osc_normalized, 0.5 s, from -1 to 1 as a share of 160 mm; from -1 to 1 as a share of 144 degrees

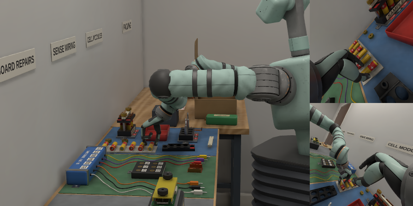R 555 24 207, -17 62 -77, 31 77 55, 19, tips 13 17 104, 13 61 105, 5 37 62. L 569 193 32, 0 0 -100, -86 -51 0, 14, tips 13 -20 105, 13 -58 105, 5 -36 62. Base. Camera -609 1670 588, 60 -77 -21, -79 -61 -2

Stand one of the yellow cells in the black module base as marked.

[0.000, 0.000, 0.000, 0.000, 0.000, 0.000, 0.53, 0.000, 0.000, 0.000, 0.000, 0.000, 0.000, 0.000, 0.000, 0.000, 0.003, -0.001, -0.054, 0.000, 0.000, 0.000, 0.83, -0.005, -0.009, 0.003, 0.000, 0.016, 0.002, 0.000, 0.000, 0.000, 0.000, 0.000, 0.000]
